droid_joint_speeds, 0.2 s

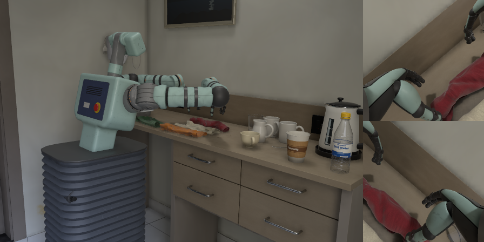R joints 85 67 -60 104 82 -77 86, 627 -184 927, 7 15 -99, 100 0 7, 67, tips 13 0 104, 18 79 105, 4 80 106. L joints 100 39 -70 91 79 -87 106, 628 -7 927, 7 -15 -99, -100 0 -7, 68, tips 13 1 105, 17 -79 105, 3 -79 105. Torso joints 152. Base. Camera -809 -1398 1259, 68 71 -20, 72 -69 2

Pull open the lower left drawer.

[0.00, 0.07, 0.02, 0.12, 0.00, -0.02, 0.07, 0.17, 0.000, 0.000, 0.000, 0.000, 0.000, 0.000, 0.000, 0.000, 0.000, 0.03, 0.03, 0.00, 0.11, 0.02, -0.07, 0.10, 0.16, 0.000, 0.000, 0.000, 0.000, 0.000, 0.000, 0.000, 0.000, 0.000, 0.000, -0.066, -0.011, 0.00]
